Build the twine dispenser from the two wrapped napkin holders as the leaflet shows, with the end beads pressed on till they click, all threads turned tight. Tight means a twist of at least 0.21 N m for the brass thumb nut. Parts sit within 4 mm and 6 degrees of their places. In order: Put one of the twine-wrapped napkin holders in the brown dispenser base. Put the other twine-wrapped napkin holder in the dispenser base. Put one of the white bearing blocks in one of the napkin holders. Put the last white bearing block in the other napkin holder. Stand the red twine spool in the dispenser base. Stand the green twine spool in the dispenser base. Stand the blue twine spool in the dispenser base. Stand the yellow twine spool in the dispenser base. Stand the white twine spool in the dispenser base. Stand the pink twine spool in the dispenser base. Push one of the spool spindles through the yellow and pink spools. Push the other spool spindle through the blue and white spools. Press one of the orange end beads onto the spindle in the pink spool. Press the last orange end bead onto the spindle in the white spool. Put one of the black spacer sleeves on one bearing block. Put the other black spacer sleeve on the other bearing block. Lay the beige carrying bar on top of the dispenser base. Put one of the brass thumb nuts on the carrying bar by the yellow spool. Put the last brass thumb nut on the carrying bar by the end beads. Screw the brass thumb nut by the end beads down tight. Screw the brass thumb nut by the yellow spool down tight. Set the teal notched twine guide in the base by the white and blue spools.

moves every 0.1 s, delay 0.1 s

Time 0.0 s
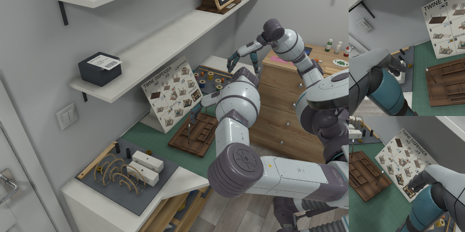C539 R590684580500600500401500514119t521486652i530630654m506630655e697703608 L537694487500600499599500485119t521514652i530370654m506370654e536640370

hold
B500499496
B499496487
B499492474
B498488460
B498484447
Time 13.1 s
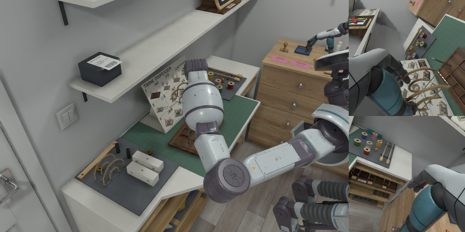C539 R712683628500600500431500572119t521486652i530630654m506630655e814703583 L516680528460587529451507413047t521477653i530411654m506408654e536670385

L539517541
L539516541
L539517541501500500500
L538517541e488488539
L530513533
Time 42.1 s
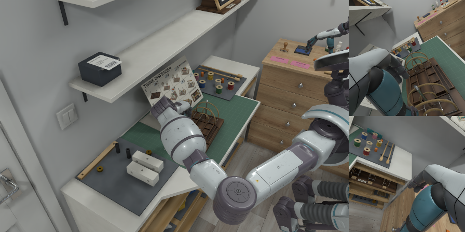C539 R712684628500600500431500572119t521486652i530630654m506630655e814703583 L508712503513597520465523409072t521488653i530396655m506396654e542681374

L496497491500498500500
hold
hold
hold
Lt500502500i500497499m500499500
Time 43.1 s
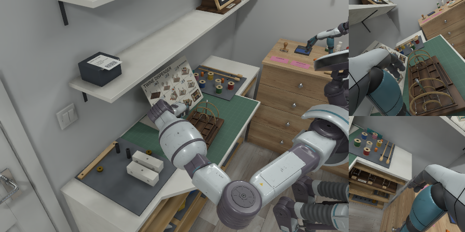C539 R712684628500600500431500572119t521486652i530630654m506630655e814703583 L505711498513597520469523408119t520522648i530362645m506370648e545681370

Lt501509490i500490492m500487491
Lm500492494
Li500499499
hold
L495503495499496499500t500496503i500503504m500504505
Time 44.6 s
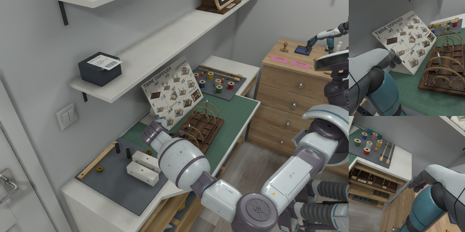C539 R712683628500600500431500572119t521486652i530630654m506630655e814703583 L486720481517596522522518404119t522536636i530348637m506346637e554682359

L477512478498481495500t500498501i500501501m500500501
L477513478498481496500t500501500i500499500m500499500
L477513478498481496500t500502500i500500501m500501501
L477512478498482495500i500499500
L477512478498482495500i500501500e504502495
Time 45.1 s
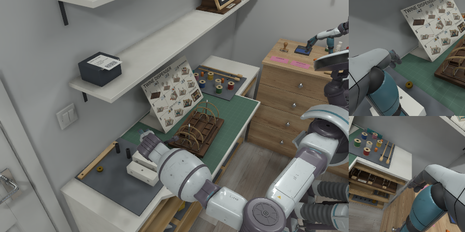C539 R712683628500600500431500572119t521486652i530630654m506630655e814703583 L475727470519595525553512416119t521536637i530347637m506346638e558682355

L477512478498481495500
L477512479498481496500
L477513478497482495500
L477512479497482495500
L482510483498485496500
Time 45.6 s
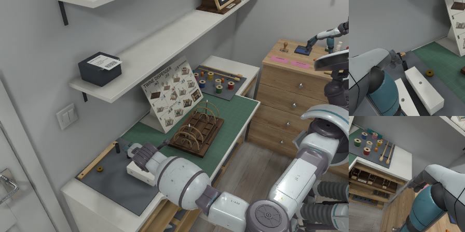C539 R712683628500600500431500572119t521486652i530630654m506630655e814703583 L463733459519594528577503437119t521537637i530348637m506347638e560682354

L491505491
hold
hold
L500500501
hold
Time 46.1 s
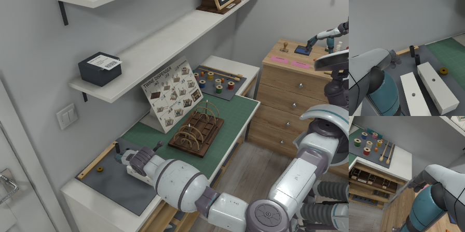C539 R712683628500600500431500572119t521486652i530630654m506630655e814703583 L458735454519594529585499447119t521537637i530348637m506347638e560681354

hold
L503516505
L506530510
L507533511
L504523507
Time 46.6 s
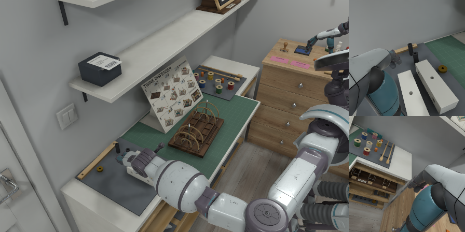C539 R713683628500600500431500572119t521486652i530630654m506630655e814703583 L459741456519594529585499447119t521537637i530348637m506347638e560681354

L502512504
hold
hold
Lt500499502i500501501m500501502
Lt500495504i500504504m500505504
Lt500491506i500507507m500508507
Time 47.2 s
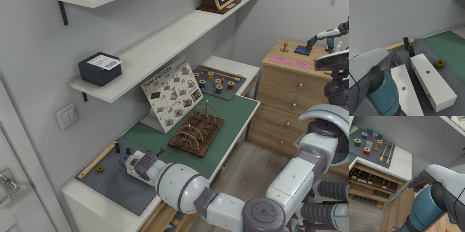C539 R712683628500600500431500572119t521486652i530630654m506630655e814703583 L460747458519594529585499447119t521537638i530348637m506347639e559681355

Lt500490506i500510508m500510508
Lt500503499i500511508m500511508
Lt500506496i500503501m500501500
Lt500499500i500503501m500499498
Lt500491504i500506501m500501498
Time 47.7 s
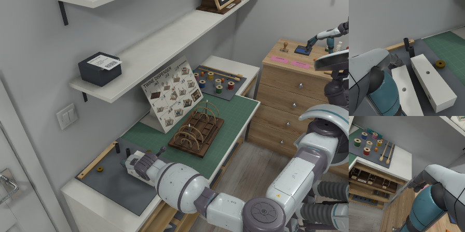C539 R712684628500600500431500572119t521486652i530630654m506630655e814703583 L460747458519594529585499447119t522535640i530358647m506359648e559681355

Lt500488505i500508502m500504500
Lt500492504i500508503
Lt500489504i499511505m500506503
hold
Li499513505m500507503
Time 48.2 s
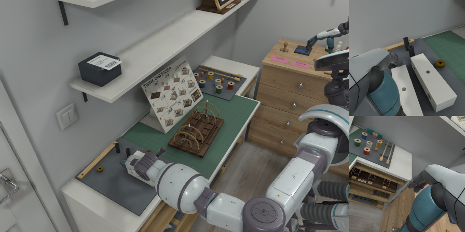C539 R712683628500600500431500572119t521486652i530630654m506630655e814703583 L460747458519594529585499447119t522528644i530359646m506359647e559681355

Lt499493503
hold
hold
L501490500
L502478502e500503499
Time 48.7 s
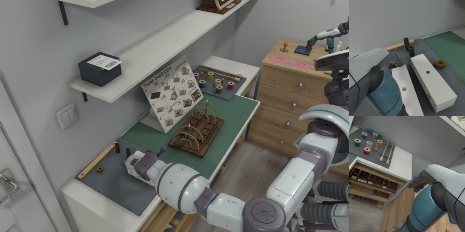C539 R712683628500600500431500572119t521486652i530630654m506630655e814703583 L460747458518594529585499447119t522526645i530359647m506360648e559681355

L508465511
L514460521499499500500
L519457528
L521456531500499500500t498494502i500512505
L522457531500499500500
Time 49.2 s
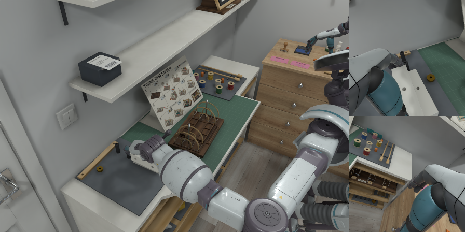C539 R712683628500600500431500572119t521486652i530630654m506630655e814703583 L466729466518594528586499448119t522526645i530359647m506360648e559681355

L522459531500498500500i500515505
L522463532
L523466534
L525471537500499499500i499513505
L527475538
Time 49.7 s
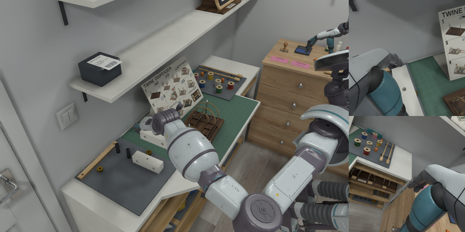C539 R712683628500600500431500572119t521486652i530630654m506630655e814703583 L477710483517594529587499450119t522526645i530359647m506360648e555680358

L529481540
L531486541t499495502i499515505
L533492543
L534495545
L534499545500500500500
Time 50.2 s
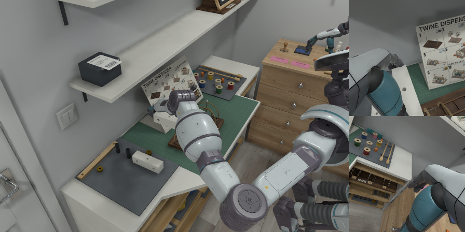C539 R712683628500600500431500572119t521486652i530630654m506630655e814703583 L493703503517594529587499451119t522527644i530359647m506360648e547680367

Re500499500 L535500545e480497527
L536501544
L537500545
L539502545500500500500
L538502543
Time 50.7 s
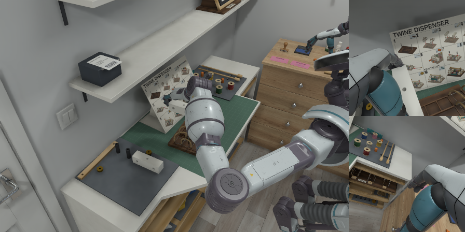C539 R712683628500600500431500572119t521486652i530630654m506630655e814703583 L511703525517594529588499452119t522527644i530359647m506360648e537679382

L538502542e481494538
L539503542500499500500
L539503542t498495501
L540504541
L537504540e485497547
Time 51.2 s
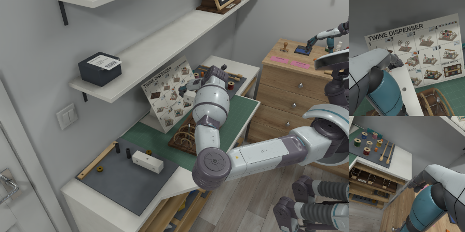C539 R712683628500600500431500572119t521486652i530630654m506630655e814703583 L530704546516594529588499453119t522526644i530359647m506360648e527677403

L534504536501499500500e488496544
L523505523i500515505e493499529
L510504510e498500514
L501504501
hold
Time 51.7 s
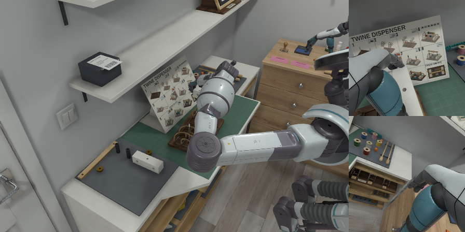C539 R712683628500600500431500572119t521486652i530630654m506630655e814703583 L542707559516594530589500454119t522526645i530360647m506360648e522676420

hold
hold
hold
L501500499499500501500
L501502499498498503500
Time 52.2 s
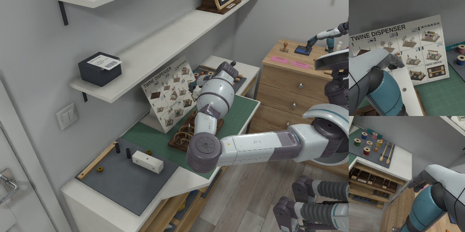C539 R712684628500600500431500572119t521486652i530630654m506630655e814703583 L542707559516594530589500454119t522526645i530360647m506360648e522677420

L501503500498498504500
L501504501
L501504500
L500505499
L500499500t500496501i499515505m500507502
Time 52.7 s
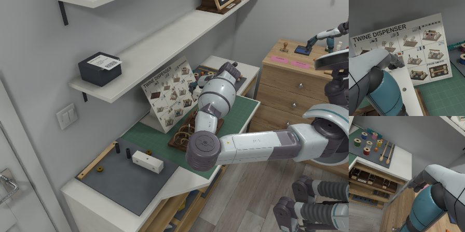C539 R712683628500600500431500572119t521486652i530630654m506630655e814703583 L542708559511595528589503455119t522526645i531360647m506360648e522677422

hold
hold
hold
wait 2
L500498499
hold
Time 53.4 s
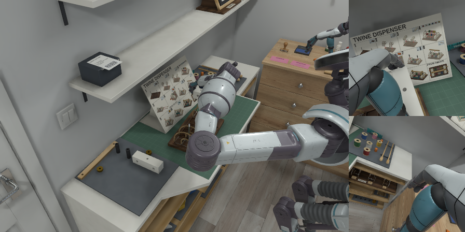C539 R712683628500600500431500572119t521486652i530630654m506630655e814703583 L542708559512595528589502455119t523526645i530360647m506360649e522677423

L500498500
Lt497496501i499516505
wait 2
L500500499500500501500
L500502499
L500504499500500501500
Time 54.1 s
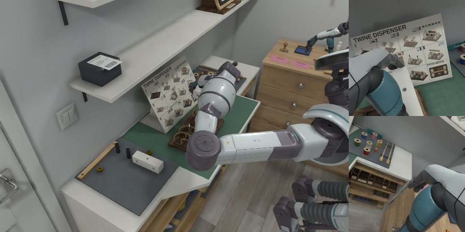C539 R712683628500600500431500572119t521486652i530630654m506630655e814703583 L542708559511595528589503455119t522526645i530360647m506360649e522676422

L500505500
L500500500
hold
hold
hold
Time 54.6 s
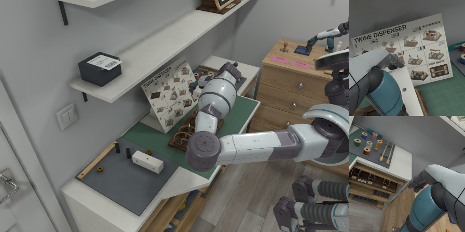C539 R712684628500600500431500572119t521486652i530630654m506630655e814703583 L542708558510595528589504455119t522526645i530360647m506360649e522677422

hold
L500500500
hold
L500498500
L500497500
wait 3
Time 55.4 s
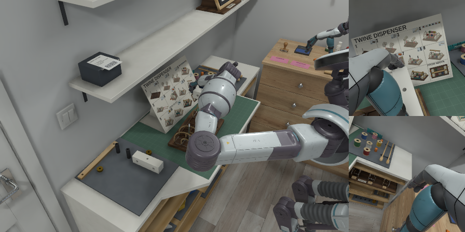C539 R712683628500600500431500572119t521486652i530630654m506630655e814703583 L542708558510595528589503455119t522526645i530360647m506360649e522677422

L500500500
L500502500499501500500
L500504500
L500505501
L500500500
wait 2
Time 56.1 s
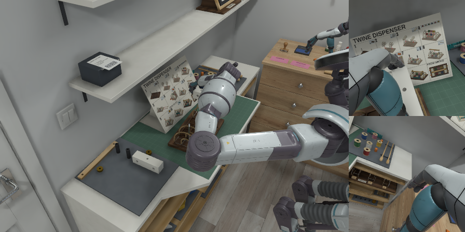C539 R713683628500600500431500572119t521486652i530630654m506630655e814703583 L542708558511596527589503454119t522526645i530360647m506360649e522677423

hold
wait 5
L499501500
hold
hold
hold
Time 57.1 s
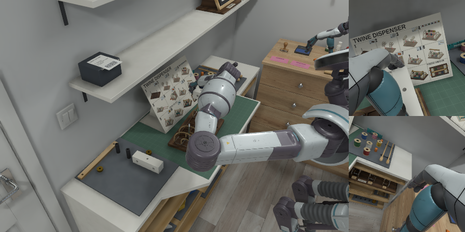C539 R712683628500600500431500572119t521486652i530630654m506630655e814703583 L542708558511596527589503454119t522526645i530360647m506360649e522677423

hold
L500500501
hold
L500499500
L500498499
hold
L501498499
